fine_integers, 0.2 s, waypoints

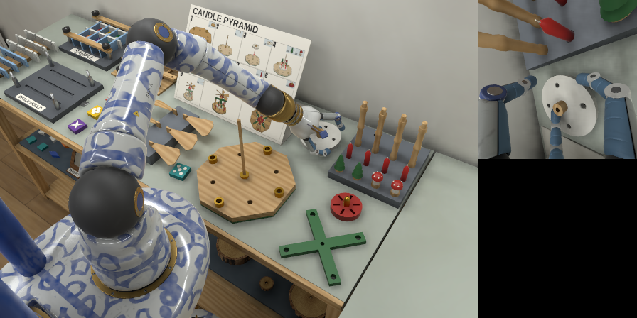R 686 -67 36, 56 -38 -73, -45 60 -66, 72, tips 0 -44 146, 40 18 146, -40 19 146. Base. Camera -122 -447 879, 52 46 -72, 60 -80 -8
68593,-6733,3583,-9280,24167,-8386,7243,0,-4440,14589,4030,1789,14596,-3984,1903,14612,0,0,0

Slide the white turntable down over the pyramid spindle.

68595,-6731,3835,-9275,24166,-8380,7604,0,-4530,14698,3994,2359,14706,-3970,2376,14708,-4,-1,-1
